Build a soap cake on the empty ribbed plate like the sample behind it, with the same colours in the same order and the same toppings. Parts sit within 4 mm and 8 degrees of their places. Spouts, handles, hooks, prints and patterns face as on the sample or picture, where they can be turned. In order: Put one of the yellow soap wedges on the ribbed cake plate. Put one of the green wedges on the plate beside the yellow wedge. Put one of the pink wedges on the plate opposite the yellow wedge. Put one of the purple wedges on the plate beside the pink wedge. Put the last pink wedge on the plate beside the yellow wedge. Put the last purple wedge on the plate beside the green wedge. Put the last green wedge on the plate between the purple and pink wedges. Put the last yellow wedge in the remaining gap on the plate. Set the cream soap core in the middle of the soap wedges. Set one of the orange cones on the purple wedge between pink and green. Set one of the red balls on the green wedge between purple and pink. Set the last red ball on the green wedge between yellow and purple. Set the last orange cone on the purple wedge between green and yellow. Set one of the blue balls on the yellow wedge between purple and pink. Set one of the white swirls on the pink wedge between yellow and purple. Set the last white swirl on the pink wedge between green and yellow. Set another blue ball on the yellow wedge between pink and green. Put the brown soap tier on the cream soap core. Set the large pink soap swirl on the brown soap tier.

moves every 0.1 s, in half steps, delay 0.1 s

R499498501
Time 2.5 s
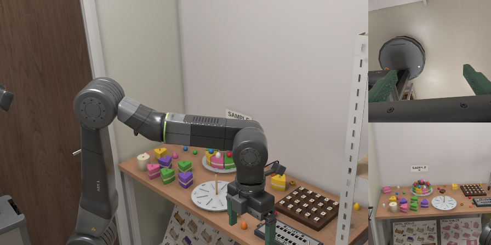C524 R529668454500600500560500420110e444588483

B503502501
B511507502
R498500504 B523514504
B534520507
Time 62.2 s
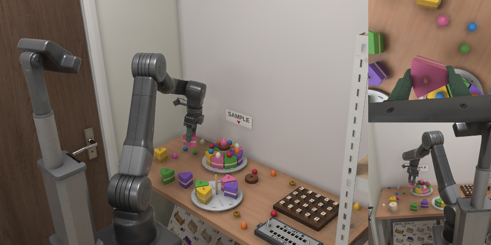C524 R494712674484598507535500594053e463604603

R525476393500494500500
R525478393500494500500
R528482393499494499500
R528484393497494500500
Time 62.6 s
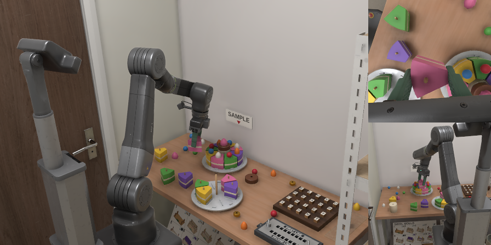C524 R500707652483598506531499595053e463596588

R527486392499494501500
R527490392500492500500
R527494392
R528500393499494499500
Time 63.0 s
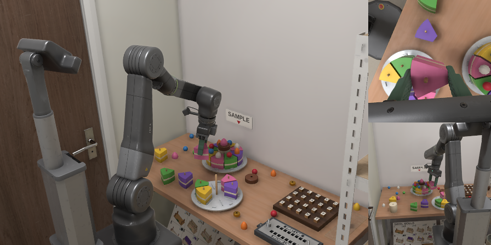C524 R506704629483598505526499597053e462591575

R527510395499494499500
R527522397497494500500
R525538407499494501500
R520552423500494500500
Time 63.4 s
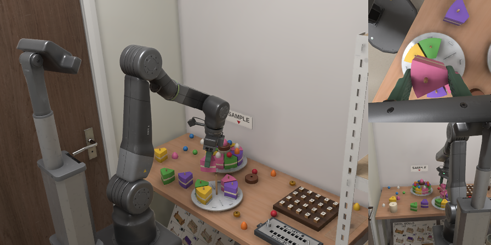C524 R511707606483598504522500598053e461589566

R513554452499494499500
R506548478
R502528493
hold
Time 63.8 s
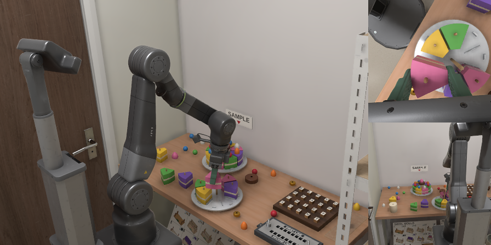C524 R514717595483598503518500598053e468591567

hold
hold
hold
R500500503
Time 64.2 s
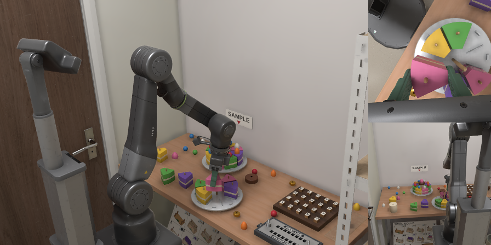C524 R514719595483598503518500598053e469591568

hold
hold
hold
R497518500
R497540500
